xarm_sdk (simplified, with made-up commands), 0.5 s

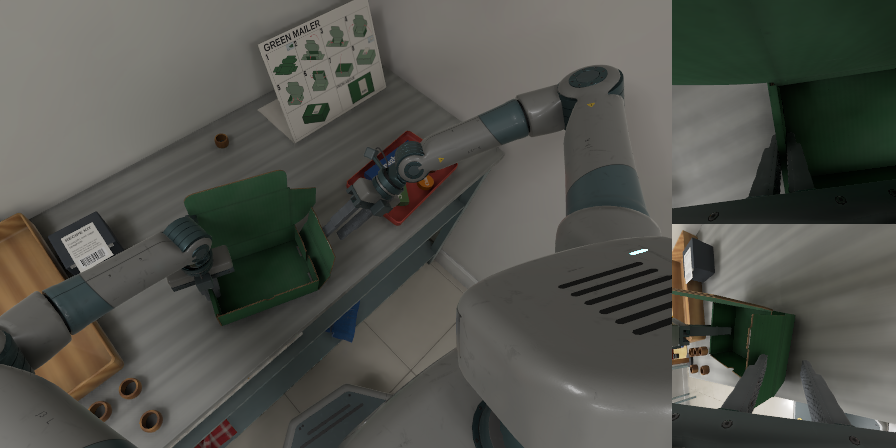R 514 -165 109, 10 64 -76, -12 -76 -64, 50. L 557 149 31, 1 0 -100, -16 -99 0, 9. Base. Camera 127 155 961, 41 -34 -85, -54 -84 7
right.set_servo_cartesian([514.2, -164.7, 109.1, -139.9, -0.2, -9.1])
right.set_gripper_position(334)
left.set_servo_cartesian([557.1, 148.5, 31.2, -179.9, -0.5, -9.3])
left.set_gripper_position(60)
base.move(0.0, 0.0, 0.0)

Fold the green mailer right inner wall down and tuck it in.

right.set_servo_cartesian([525.2, -94.3, 88.9, -140.4, -0.3, -8.9])
right.set_gripper_position(335)
left.set_servo_cartesian([557.3, 149.1, 30.5, -180.0, -0.1, -8.9])
left.set_gripper_position(3)
